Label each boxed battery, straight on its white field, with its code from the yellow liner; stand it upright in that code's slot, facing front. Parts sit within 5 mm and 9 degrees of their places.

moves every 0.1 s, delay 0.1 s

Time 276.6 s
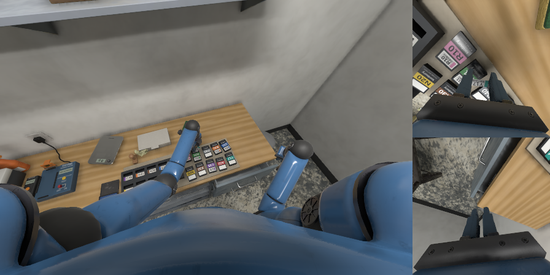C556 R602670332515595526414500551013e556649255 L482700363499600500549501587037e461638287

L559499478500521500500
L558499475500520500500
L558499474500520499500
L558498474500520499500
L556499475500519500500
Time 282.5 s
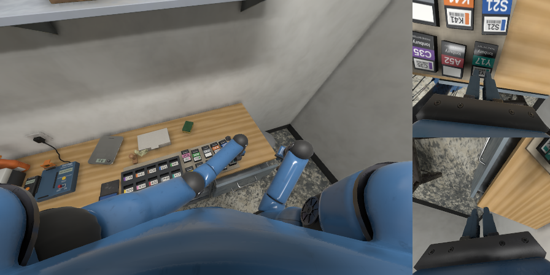C556 R602670332515595526414500551013e556649255 L543700343500600500594500533013e488629286

hold
L492500504500498500534
L482500510500494500500
L467501517500489500500
L454501524500485500500
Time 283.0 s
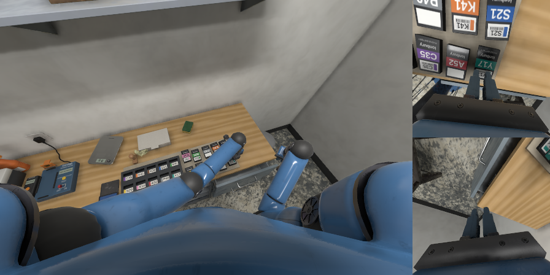C556 R602671332515595526414500551013e556649255 L539699345500600500593500537014e485630286

L446501529500483500500
L444502530500481500500
L443502530500481500500
L444501530500482500500
L444501530500482500500
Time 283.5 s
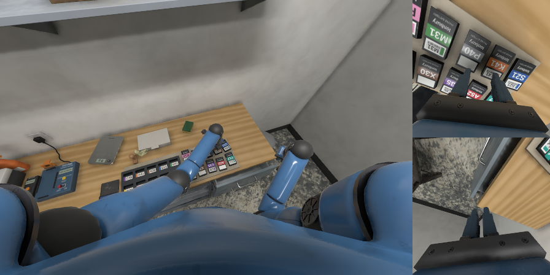C556 R602670332515595526414500551013e556649255 L511700359500600500576500565047e472634290

L445501530500481501500
L448500528500482501500
L451498525500484501500
L457494518501486500500
L460491511501487500500
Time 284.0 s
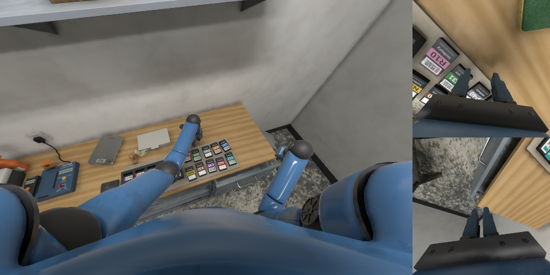C556 R602670332515595526414500551013e556649255 L481700375500600499550501587047e461631298

L452493502500486501500
L442496497500483501500
L437499494500482500500
L436499494500482500500
L437499494500481500500
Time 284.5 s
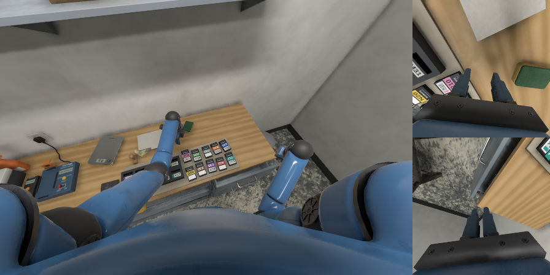C556 R602670332515595526414500551013e556649255 L452698376500600500522500598047e449634297

L437499495500481501500
L437499495500481501500
L437497495500482500500
L441496495500483500500
L447493495500484501500
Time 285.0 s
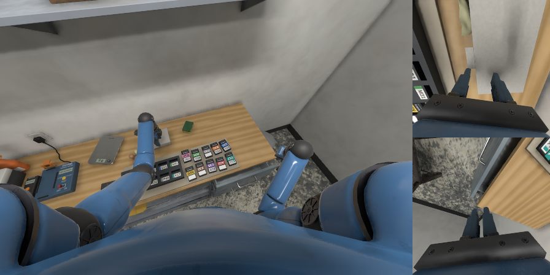C556 R602670332515595526414500551013e556649255 L417697373501600500486500599047e435634295

L459484494499488501500
L468477492500490501500
L465483481500487501500
L457494467500484500500
L452499462500482500500
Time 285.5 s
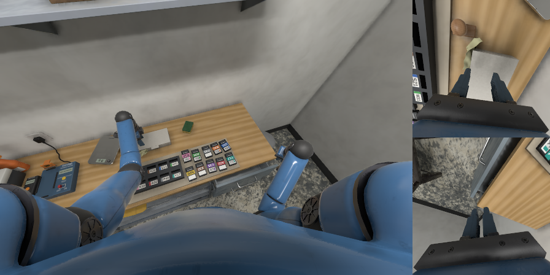C556 R602670332515595526414500551013e556649255 L395690369500600500464500593047e426632294

L450500460500481500500
L449500461500482500500
L449500461499482500500
L450500461499481500500
L450500461500481501500
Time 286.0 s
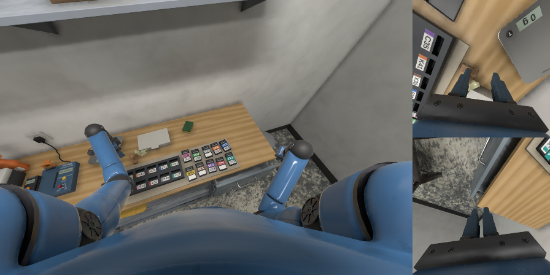C556 R602670332515595526414500551013e557649255 L366689345501600500431500573047e416635284

L450499461500481501500
L452503462500482500500
L464522469500486500500
L477539474499489501500
L481535465499488501500
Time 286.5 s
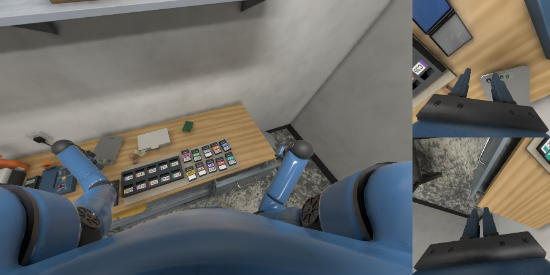C556 R602670332515595526414500551013e556649255 L341693325501600501411501546047e405632277

L481523451500484501500
L481513442500482501500
L480506439500482500500
L479502439500481500500
L479502440500481500500
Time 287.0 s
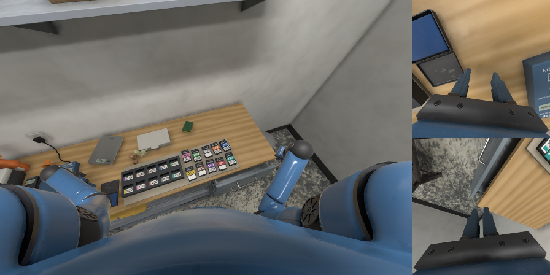C556 R602670332515595526414500551013e556649255 L331705301500600500402500521047e402634265

L480502441499481500500
L480501441499481500500
L480501442500482501500
L481500446500483501500
L486500460499488500500
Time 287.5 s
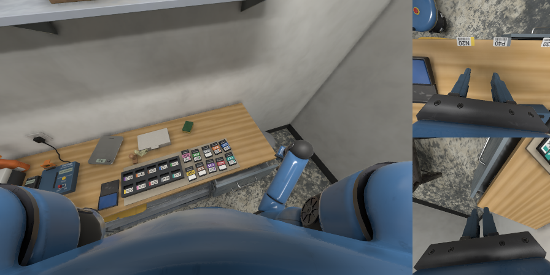C556 R602670332515595526414500551013e556649255 L319706264500600500402500481047e397633253

L492500475499493500500
L496500489499496500500
L499500498
hold
hold
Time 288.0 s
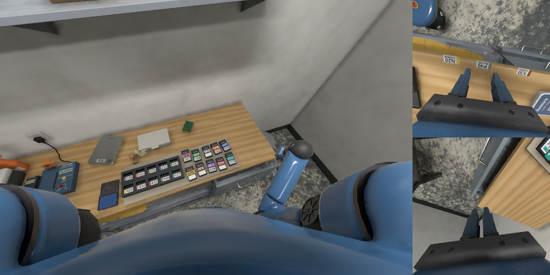C556 R602670332515595526414500551013e556649255 L315707252500600500406500467047e392631248

L501501496
L502502490
L504504483
L506506478
L506509480
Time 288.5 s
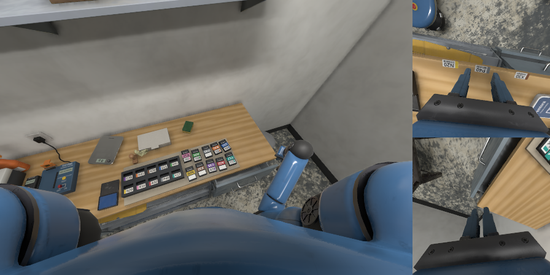C556 R602670332515595526414500551013e556649255 L315707248500600499405500467047e393631247

L504511485
L501511493
L499509499
L499505504
L499502505
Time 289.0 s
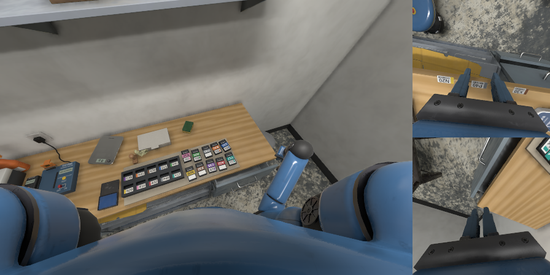C556 R602670332515595526414500551013e556649255 L317712241500600500405500467047e393631244

L499500504
L499500503
hold
hold
hold
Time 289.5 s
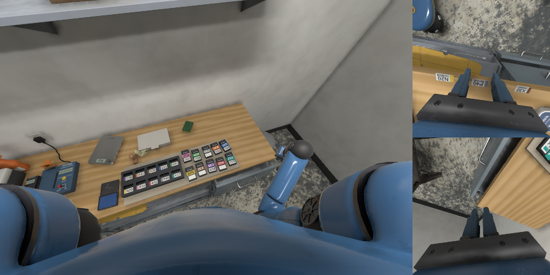C556 R602670332515595526414500551013e556649255 L316714243500600499405500467047e393631245

L500499500501500500495
hold
L500500500
hold
L500500500500500500495
L500499500500500500495
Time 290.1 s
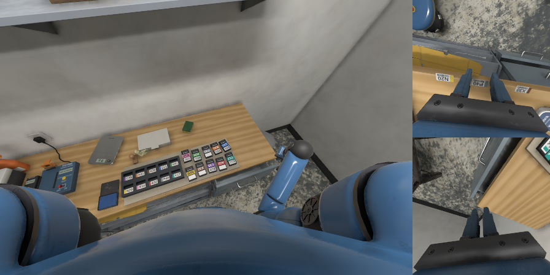C556 R602670332515595526414500551013e556649255 L316714243500600500405500467042e392631245

L500499500500500501495
L500500500500500501495
hold
L500500500500500500495
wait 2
L501499500
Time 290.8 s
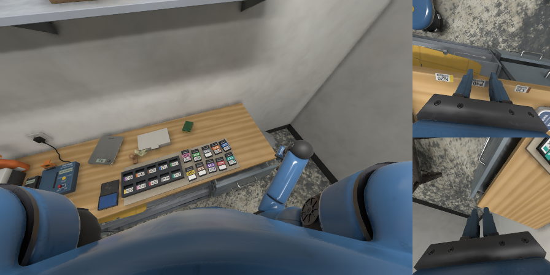C556 R602670332515595526414500551013e556649255 L316714243499600500405499467037e393631245

L502499500
L503497500
L502494501
L499487505
L496481511
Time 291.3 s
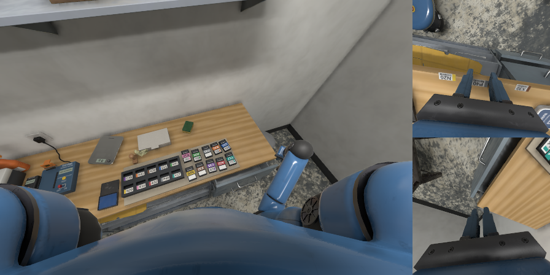C556 R602670332515595526414500551013e556649255 L317712244499600500405499467037e395632245

L495479514
L496481514
L497483508500500499500
L502485504500502499500
L518488510500509500500
